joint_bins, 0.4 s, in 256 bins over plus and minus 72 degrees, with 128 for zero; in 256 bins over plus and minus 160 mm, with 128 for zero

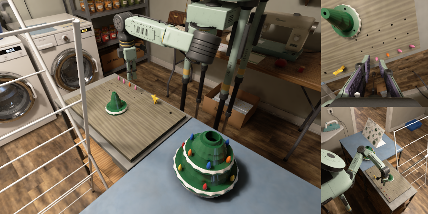R joints -35 109 75 125 -114 -91 -68, 540 -193 122, 0 1 -100, -41 -91 -1, 24. Torso joints 605. Base. Camera 1077 446 591, -59 -49 -63, -64 77 1

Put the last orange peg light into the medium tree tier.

141 125 138 133 137 136 116 51 128 128 128 128
